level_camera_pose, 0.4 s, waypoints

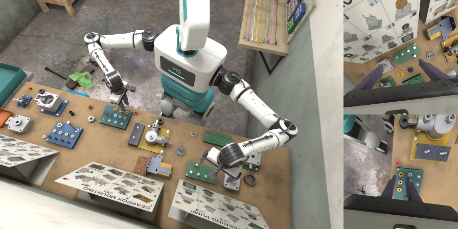R -259 985 578, 0 100 0, -31 0 -95, 34. L 215 878 184, 0 100 0, -81 0 59, 128. Base. Camera 1090, 2 88 47, 100 -2 0
R435746395500600500469500405034 L554719296500600500419500559128 B500500500

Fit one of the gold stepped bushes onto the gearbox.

R434763394500600501474500404034
